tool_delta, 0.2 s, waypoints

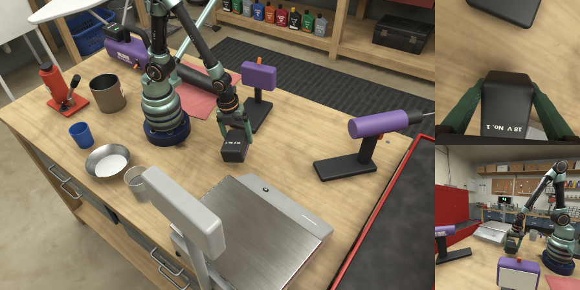R -6 813 801, 15 99 -8, 95 -17 -26, 72. Camera 873, -7 72 69, 100 10 0

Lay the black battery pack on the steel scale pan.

R505543497479494465490
